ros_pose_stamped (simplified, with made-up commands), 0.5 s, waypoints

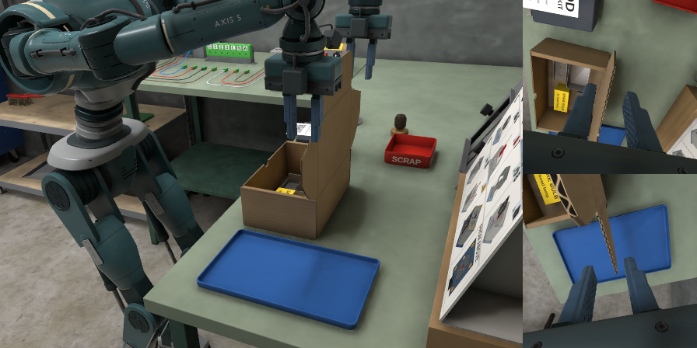R 622 -226 244, 0 0 -100, 100 -1 0, 30. L 625 108 250, 0 -17 -99, 100 1 0, 30. Base. Camera 876 -905 549, -39 79 -46, 91 42 -5
right_pose: {position: {x: 0.6215, y: -0.2261, z: 0.2445}, orientation: {x: 0.710, y: 0.704, z: 0.000, w: 0.001}}
right_gripper: {position: 0.0303}
left_pose: {position: {x: 0.6251, y: 0.1077, z: 0.2495}, orientation: {x: 0.702, y: 0.707, z: -0.060, w: 0.060}}
left_gripper: {position: 0.0298}
base: {forward: 0.0000, left: 0.0000, turn_left: 0.000}

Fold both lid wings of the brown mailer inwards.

right_pose: {position: {x: 0.6233, y: -0.2268, z: 0.2052}, orientation: {x: 0.708, y: 0.707, z: -0.001, w: 0.001}}
right_gripper: {position: 0.0003}
left_pose: {position: {x: 0.6253, y: 0.0984, z: 0.2110}, orientation: {x: 0.702, y: 0.707, z: -0.060, w: 0.060}}
left_gripper: {position: 0.0019}
base: {forward: 0.0001, left: 0.0000, turn_left: 0.000}
